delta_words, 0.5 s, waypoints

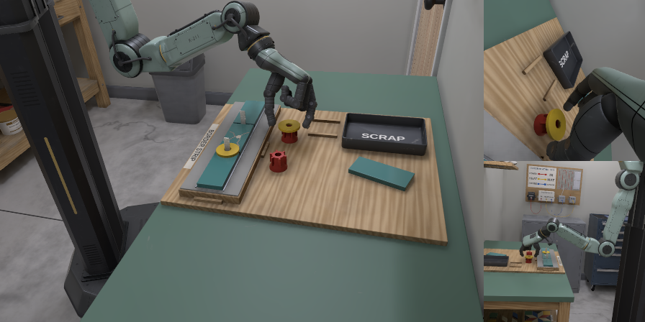R 75 491 857, -11 89 -44, 96 -2 -28, 40, tips 19 16 149, 19 96 150, 8 53 80, -13 50 71. Camera 555, -4 57 82, 100 7 0

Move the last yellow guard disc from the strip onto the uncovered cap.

R left 57 up 40 near 33 tipaway 0 open 3t500497500i500502500m500500509r500498508
